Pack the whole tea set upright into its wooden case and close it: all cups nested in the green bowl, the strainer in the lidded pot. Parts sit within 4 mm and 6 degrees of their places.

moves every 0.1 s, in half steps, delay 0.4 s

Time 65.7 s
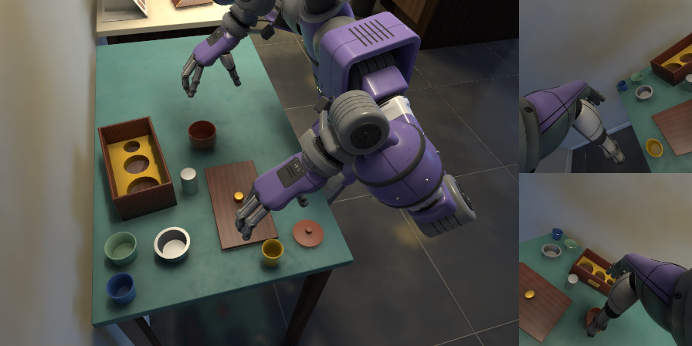C551 R481637425500600500407500463096t515488623i521606624m504606625r487607622e457583493 L514634334500600502593500538096t515512623i521394624m504394625r487393622e591636341

L450532511510496502500e465520497
L444534516510498502500e460520498
L440536523510498502500e458520498
L435534527507498502500e452516498
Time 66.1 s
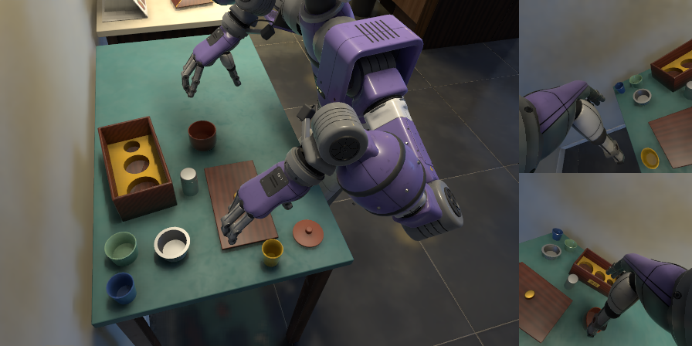C551 R481637425500600500407500463096t515488623i521606624m504606625r487607622e457583492 L507639335499600508591498540096t515512623i521394624m504394625r487393622e587639340

L432534530506498500500e449514498
L428530534504500502500e446508498
L427528539504502502500e446504498
L430528542500502500500e446500498
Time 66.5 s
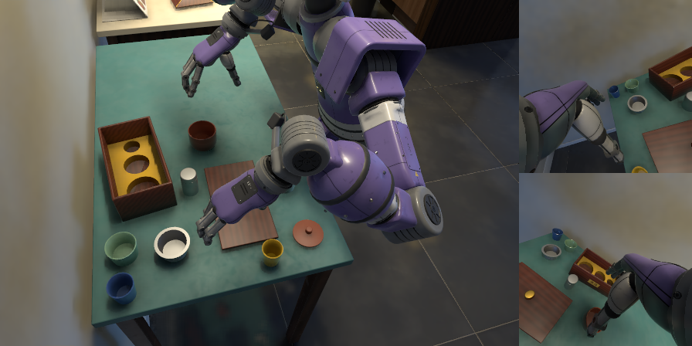C551 R481637425500600500407500463096t515488623i521606624m504606625r487607622e457583492 L493647340498599516591495542096t515512623i521394624m504394625r487393622e576643339

L433526542497502500500e445496499
L437522541497502500500e448492499
L440520541494504500500e449488498
L446518539492504500500e452482498
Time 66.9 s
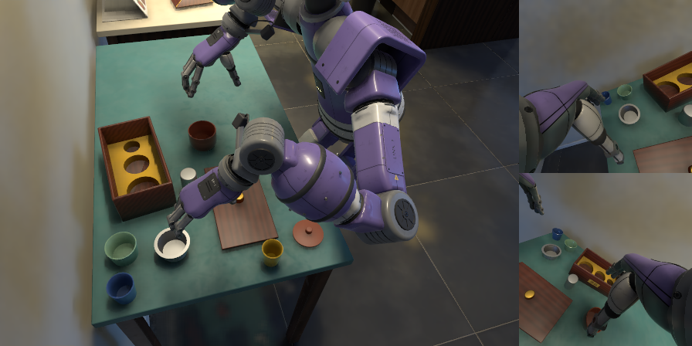C551 R481637425500600500407500463096t515488623i521606624m504606625r487607622e457583492 L480652347498598519591494541096t515512623i521394624m504394625r487393622e567644339

L452516536490504501500e456480499
L456512532490502501500e460478501
L462512527490502501500e466478501
L469510523490502501500e470478500
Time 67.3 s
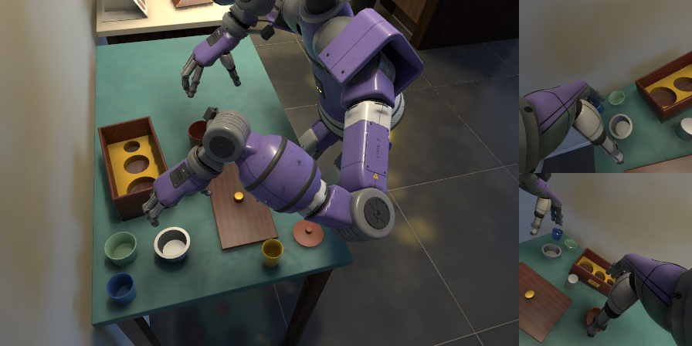C551 R481638425500600500407500463096t515488623i521606624m504606625r487607622e457583492 L467657355500599515592494539096t515512623i521394624m504394625r487393622e555642338

L474510519490502501500e473482500
L478506515493502501500e477484502
L483504511493502501500e483484502
L487504507493500501500e487488501
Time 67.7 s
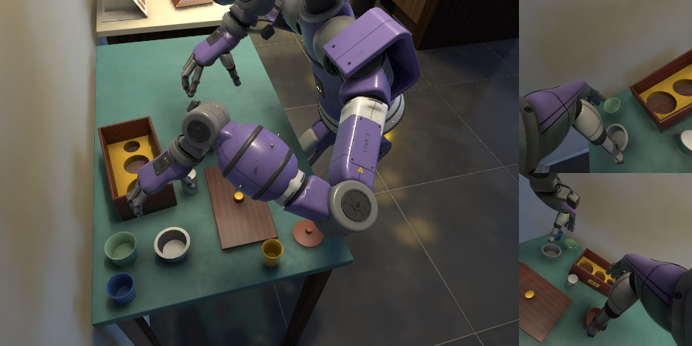C551 R481637425500600500407500463096t515488623i521606624m504606625r487607622e457583492 L458660361500600507592497538096t515512623i521394624m504394625r487393622e546637339

Le492492500
hold
L500498500
hold
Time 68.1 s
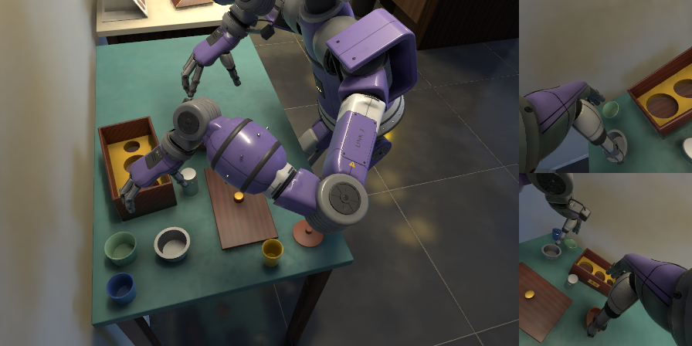C551 R481637425500600500407500463096t515488623i521606624m504606625r487607622e457583493 L454661364500600501593499537096t515512623i521394624m504394625r487393622e542634339

hold
hold
hold
Li501500500r500511501
Li502500500m501500500r500542494
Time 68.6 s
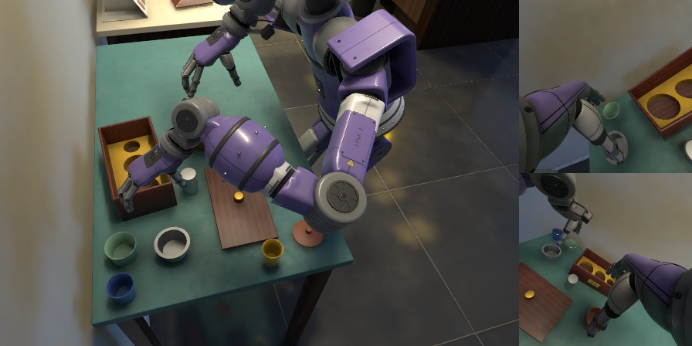C551 R481637425500600500407500463096t515488623i521606624m504606625r487607622e457583493 L453661364500600500593500537096t515512623i521394624m504394625r487393622e541633339

Li502500500m502500500r502563467
Lr503549448
Lr502521457
Lr501502478
Lr500499492
hold
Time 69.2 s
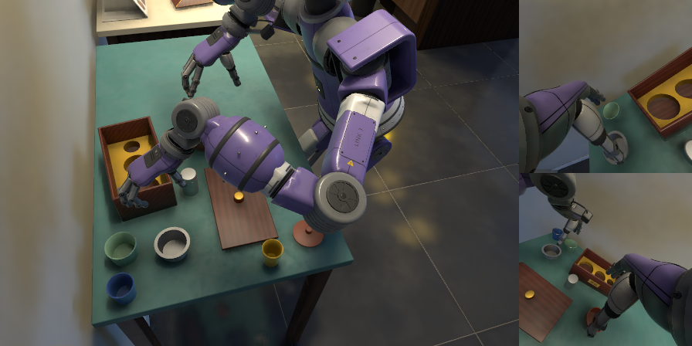C551 R481637425500600500407500463096t515488623i521606624m504606625r487607622e457583493 L453661364500600500593500537096t515512623i523395624m505394625r488440612e541633339

Lr500500499
Ri501500500r500489501
Ri502500500m501500500r500458494
Ri502500500m502500500r502437467
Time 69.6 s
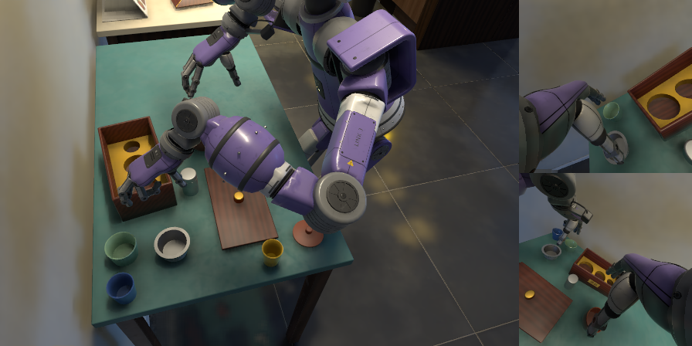C551 R481637425500600500407500463096t515488623i521606624m504606625r487607622e457583493 L453661364500600500593500537096t515512623i523394624m506394625r490460567e541633339

Rm502500500r503451448
Rr502480459
Rr501497481
Rr500499493
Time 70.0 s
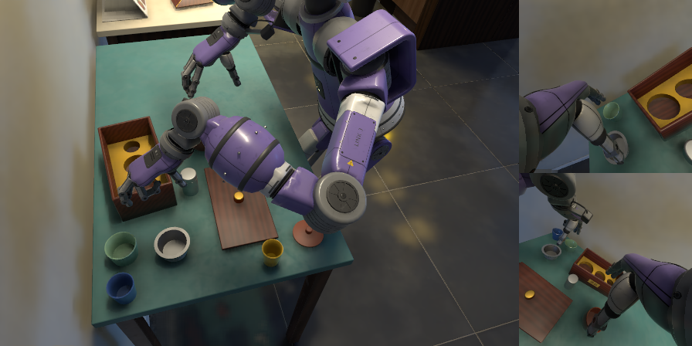C551 R481637425500600500407500463096t515488623i522605624m504606625r487588622e457583493 L453661364500600500593500537096t515512623i523394624m506394625r490460566e541633339

Ri500498501r500500495 Li500502501
R490504504t500506501i500491501m500494500 L493506495t500494501i500508501m500506500
R476510509500496500500t500511501i500487501m500488500 L482512489t500489501m500511500
R452518519500492500500t500508501m500488500 L466526477500496500500t500492501m500505500
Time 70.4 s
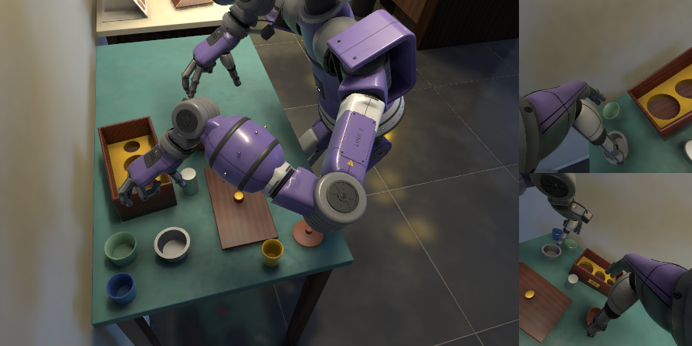C551 R481637425500600500407500463096t515488623i523606624m506606625r490540571e457583493 L453661364500600500593500537096t515512623i523394624m506394625r490460566e541633339

R431526528500486500500t500506500m500495500 L448536467500494500500t500496500i501503500m500505500
R413532536500480500500t500502500 L435546456500490500500t500495501i500504500r500500499
R406538543500476500500t500507501i500497500m500498500r500501499 L430552453500490500500t500499500i500501500r500501500
R403540548500476500500t500503500i501500500 L431560455499490501500r500500501
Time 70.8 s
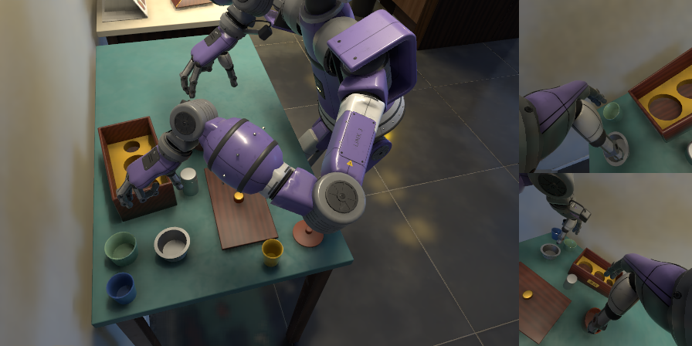C551 R479638425500600500407500462089t515494624i523596626m506600625r490540566e456585495 L451662363500600500593500538090t515506624i523402626m506400625r490460566e540633339

R407542553500478500500t500506500i500498500m500497500e519546607 L441560462499490501500i500499500r500500501
R412544558499476501500t500511500i500495500m500495500r500500497 L459554470499492501500
R418546564499476501500t500498500i500501500m500499500r500500501 L477542483499494501500
R426546570499476501500m500501500 L490526493e495504507
